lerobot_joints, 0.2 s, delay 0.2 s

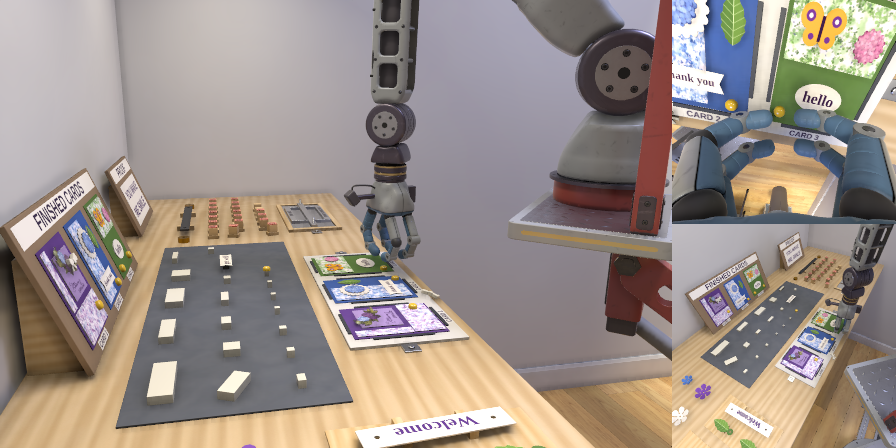R joints -11 42 137 2 2 42, 597 69 21, -1 0 -100, 84 -55 -1, 21, tips 18 -19 131, 18 18 130, -18 18 131, -18 -18 130. Torso joints 484. Base. Camera 142 1018 351, 50 -83 -24, -86 -52 0
{"j1.pos": -11.0, "j2.pos": 42.0, "j3.pos": 136.7, "j4.pos": 2.2, "j5.pos": 1.6, "j6.pos": 41.9, "grip.pos": 16, "thumb_x.pos": 18.4, "thumb_y.pos": -18.6, "thumb_z.pos": 130.6, "index_x.pos": 18.4, "index_y.pos": 18.0, "index_z.pos": 130.3, "middle_x.pos": -18.4, "middle_y.pos": 18.0, "middle_z.pos": 130.5, "ring_x.pos": -18.4, "ring_y.pos": -18.4, "ring_z.pos": 130.5, "t1.pos": 484.2, "forward.pos": 0.0, "left.pos": 0.0, "turn_left.pos": 0.0}

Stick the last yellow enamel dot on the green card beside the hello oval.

{"j1.pos": -15.6, "j2.pos": 41.5, "j3.pos": 126.9, "j4.pos": 0.4, "j5.pos": 12.0, "j6.pos": 53.1, "grip.pos": 16, "thumb_x.pos": 18.4, "thumb_y.pos": -18.4, "thumb_z.pos": 130.6, "index_x.pos": 18.4, "index_y.pos": 18.1, "index_z.pos": 130.2, "middle_x.pos": -18.4, "middle_y.pos": 18.1, "middle_z.pos": 130.5, "ring_x.pos": -18.4, "ring_y.pos": -18.5, "ring_z.pos": 130.4, "t1.pos": 484.2, "forward.pos": 0.0, "left.pos": 0.0, "turn_left.pos": 0.0}
